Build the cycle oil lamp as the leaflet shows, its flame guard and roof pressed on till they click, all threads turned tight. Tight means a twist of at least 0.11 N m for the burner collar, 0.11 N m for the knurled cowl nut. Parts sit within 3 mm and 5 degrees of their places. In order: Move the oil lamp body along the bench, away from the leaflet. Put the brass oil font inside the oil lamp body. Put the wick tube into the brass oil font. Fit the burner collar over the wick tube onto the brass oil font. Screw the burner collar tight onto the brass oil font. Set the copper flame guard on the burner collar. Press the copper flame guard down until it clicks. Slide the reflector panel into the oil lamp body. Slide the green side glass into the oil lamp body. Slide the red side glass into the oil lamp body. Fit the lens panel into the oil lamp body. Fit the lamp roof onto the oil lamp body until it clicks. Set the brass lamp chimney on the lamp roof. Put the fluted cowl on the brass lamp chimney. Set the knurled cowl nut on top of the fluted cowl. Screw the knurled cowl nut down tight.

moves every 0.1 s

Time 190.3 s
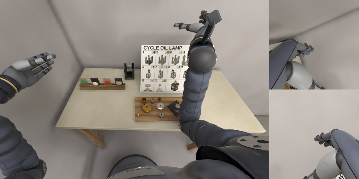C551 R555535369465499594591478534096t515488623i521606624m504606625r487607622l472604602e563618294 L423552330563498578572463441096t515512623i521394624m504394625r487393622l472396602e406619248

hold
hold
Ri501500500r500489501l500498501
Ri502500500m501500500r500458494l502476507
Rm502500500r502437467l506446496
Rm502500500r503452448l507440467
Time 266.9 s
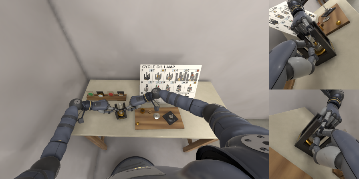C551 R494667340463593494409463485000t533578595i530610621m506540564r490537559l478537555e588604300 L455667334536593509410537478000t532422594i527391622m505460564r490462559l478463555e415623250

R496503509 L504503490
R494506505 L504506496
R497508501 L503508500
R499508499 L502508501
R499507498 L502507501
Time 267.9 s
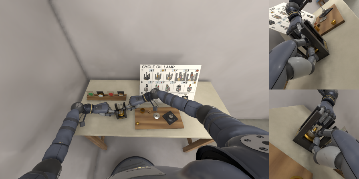C551 R492672343461592494409460486000t533578595i526615620m506540564r490537559l478537555e582608301 L457672332538592509410539479000t532422594i533385619m505460564r490462559l478463555e417624250

Ri502494502 L502508502i496504502
Ri503493503
R499508497i503492503 Li495506503
Ri504491503 Li494507503
R500508496i505490504 L501506503i494508504
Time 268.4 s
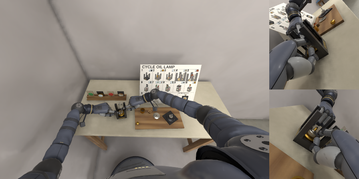C551 R492672343460592494410460486000t533578595i525616619m506540564r490537559l478537555e582608301 L457672332539592509411540480000t532422594i533383618m505460564r490462559l478463555e417624250

R501509495 L500507505i493509504
R502510494i506489504 L498507506i492510505
R503510493i506488505 L498507506i492512505
R504510493i507487505 L497508507i491513506
R503511492i508486505 L497508507i488514506
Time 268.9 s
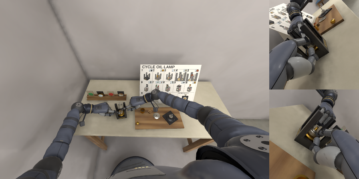C551 R493672343460592494409460487000t533578595i524617618m506540564r490537559l478537555e583608300 L456673333539592509410540481000t532422594i535382617m505460564r490462559l478463555e417623252

R503511492i508484505 L498508507i487515506
R503511491i509484506 L498508508i486516507
R502512492i509483506 Li486518507
Ri509482506 Li488519507
R500512494i509481506 L501509505i488522507
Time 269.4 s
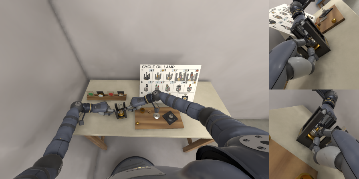C551 R494672342459591494410459488000t533578595i526616619m506540564r490537559l478537555e585608299 L455673334540591509411541481000t532422594i532383618m505460564r490462559l478463555e417622254

Ri509480506 Li488523507
Ri509478506 Li487524507
Ri509477506
Ri509476506 Li488525507
Ri508476506 Li489526507
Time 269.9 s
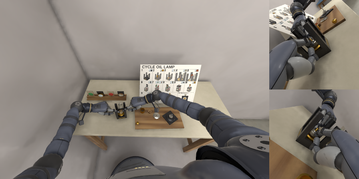C551 R494672342459591494410458488000t533578595i529614620m506540564r490537559l478537555e585609299 L455672335541591509411542481000t532422594i529385619m505460564r490462559l478463555e417622254

Ri507475506 Li489527507
Ri506474506 Li490527507
Ri505474506 Li490528506
Ri503474506 Li492529506
Ri503474505 Li493530506
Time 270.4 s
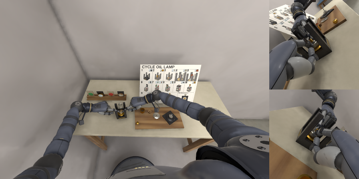C551 R494672342458591494410458488000t533578595i532612620m506540564r490537559l478537555e584609299 L455672335541591509411542481000t532422594i526387620m505460564r490462559l478463555e417622255

R500512496i502473505e500496506 L499511502i493530506
R500509498 L500508501
R500507499i501474505 L500505500i494530506
R500505500i501475505 L500503499i495529505
R500503501i500476504 L499502499i497528504
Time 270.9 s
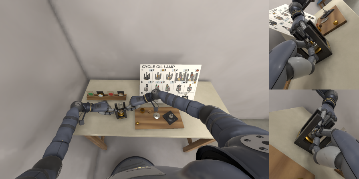C551 R492670342460591493410459487000t533578595i534606622m506540564r490537559l478537555e585607301 L457670334540591509411541480000t532422594i523393622m505460564r490462559l478463555e417623252

R501502501 L498502498i498525504
R501501502i498481503 L497501498i500517503
R502499501i496484503 L500493500i505488499
R504496500 L500490500i505483498
R505491499i497503500 L499488500i505485497
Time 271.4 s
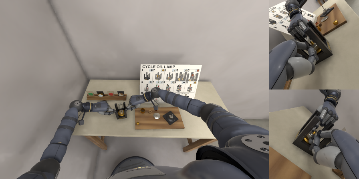C551 R493668341463592493409462485000t533578595i532588626m506540564r490537559l478537555e586605301 L456668333536593509410537478000t532422595i525404625m505460564r490462559l478463555e416623249

R504487499i498513498 L497487500i503489497
R502487499i497512498 L497487500i502491497
R502484499i497512497 L497484500
R505478499i499510497 L497477501
R511475500 L498471501
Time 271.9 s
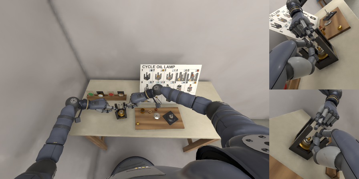C551 R495659341463593494408463485000t533578595i529606622m506540564r490537559l478537555e592601301 L454658333536593509410537478000t532422595i528391621m505460564r490462559l478463555e413622249

R519476502e519484500 L498468500
R519481503e517485499 L498473499
R514488502i500501500 L499481500
R508494501 L500490500
hold
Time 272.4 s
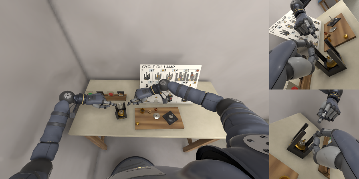C551 R503650342463593494408463485000t533578595i529610621m506540564r490537559l478537555e599595301 L454646333536593509410537478000t532422595i528391621m505460564r490462559l478463555e410620249

hold
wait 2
Ri499500500 L500500500
R500500500t500492509i497499501m500501501
Rt497470525i493498502m500501504r500501501
Rt490434530i491495503m500501505r500500502l501501501
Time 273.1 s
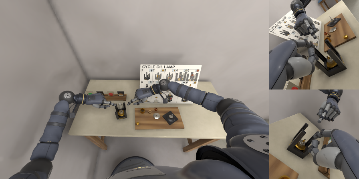C551 R503650342463593494408463485000t532568606i526610622m506541565r490538559l478537555e599595301 L454646333536593509410537478000t532422595i528391621m505460564r490462559l478463555e410620249

Rt487428519i493496502m500502508r500501505l501501503
Rt487444504i493497501m500503507r500501504
Rt491471496
Rt495487497r500501501l500500501
Rt498494498r500501501
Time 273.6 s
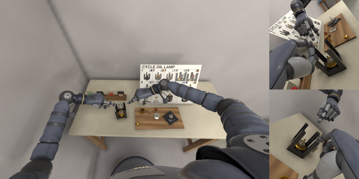C551 R503650342463593494408463485069t516490624i515605624m506544574r490539564l478538558e599595301 L454646333536593509410537478000t532422595i528391621m505460564r490462559l478463555e410620249

R501500500t499508500i500496501r500501502l500501502 L500500500
R504501499502502499500t500513501i500489501r500501502 L501499503500499503500
R509501498505505497500t500514501i500484501 L503497508501497508500
R516501497509508495500i500487500 L506493515502494515500
R522502496512511494500t500507500i500487500 L508488521503492521500
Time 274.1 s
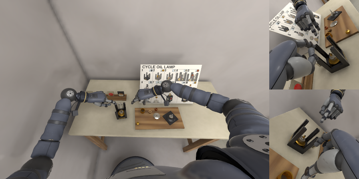C551 R507650342467594504406468489048t515503626i515589625m506544574r490540566l478539560e605592298 L455645336524597511407526474000t532422595i528391621m505460564r490462559l478463555e410619252

R524503496514513493500t500500498i500487500 L506484525505489522500
R524503496514514492500t500501498i500487500 L503481528508486521500
R522503495513512493500t500509499i500490500 L501479527509486519500
R519504495512510493500t500511500i500495500 L499478523509486516500
R518505496511510493500t500512500i500497500e510509476 L499478521510487513500
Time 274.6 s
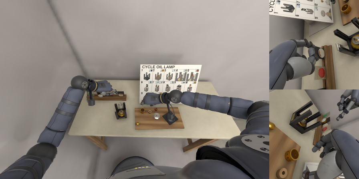C551 R520652340485593533402482505030t515513624i515572625m506544574r490540566l478539560e617584290 L454634351482595524412496453000t532422595i528391621m505460564r490462559l478463555e412615263

R519505497511511493500t500506500i499500500e507520468 L498476520511487512500
R523508497512513490500t500502500i500494499m500500499r500500499l501500499e504524464 L497470520513484511500
R525510498514515488500t500503500i500499500m501500500r500500501l501500500 L497466520515483510500
R525510499514515489500t500504500m500500501 L497466517515484509500
R522510499512513490500t500502500i500499500m500500501r500500501 L497470512514486507500e506496510
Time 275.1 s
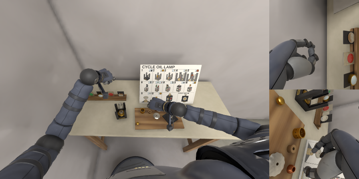C551 R533656340511583554404495527021t515521624i515570625m506543574r490540566l479539560e619596271 L452618363455582537431495428000t532422595i528391621m505460564r490462559l478463555e417612271

R515511500508509492500t500505499i500494499m500500499r500500498l500500499 L497478508511490505500e499494508
R508511501504505495500t500501500i500499500m500501500r500500499l500500499 L498487505507494503500e496494506
R503507501t500501500i500502500m500500501l500500501 L498494503503497502500e497496504
Rm500500501r500500501l500500501 Le499498501
L500500500500500500500
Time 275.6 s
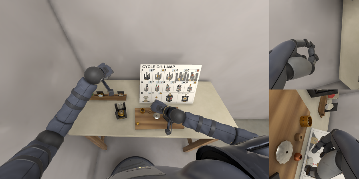C551 R539660340522578559406500535019t515523624i516569625m506544575r490540566l479539560e617601265 L451610365447574540440500420000t532422595i528391621m505460564r490462559l478463555e417609273

hold
R500501500
R500506502501500500500
R500511503
R500516503
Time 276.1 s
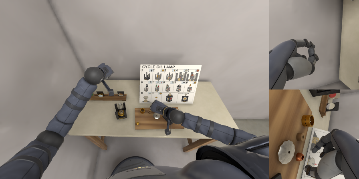C551 R539663341522577559406500535019t515523624i516570625m506544575r490540566l479539560e616602264 L451610365447575540440500420000t532422595i528391621m505460564r490462559l478463555e416609273

R501518503500499501500
R501516502
R500513500500500500500t500503500i500499500
R500508499t500505500i500497500
hold
